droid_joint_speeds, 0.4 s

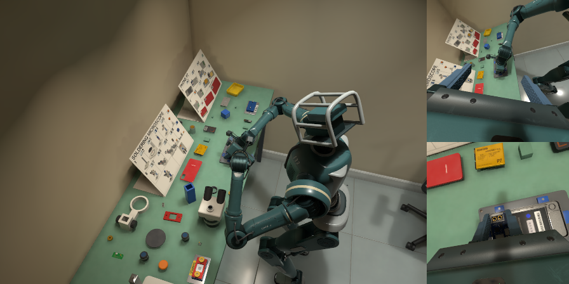R joints 65 45 -83 116 -143 78 74, 494 -158 36, 55 0 -84, 0 -100 0, 33. L joints 66 36 -22 124 -80 86 -34, 366 61 372, 17 -84 -52, -85 15 -51, 110. Torso joints 330. Base. Camera 161 987 1451, 23 -63 -74, -95 -31 -3

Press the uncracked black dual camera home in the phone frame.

[0.02, 0.00, 0.01, 0.01, 0.02, 0.02, -0.01, 0.74, 0.00, 0.00, 0.00, 0.00, 0.00, 0.00, 0.00, 0.00, 0.000, 0.000, 0.000, 0.000]
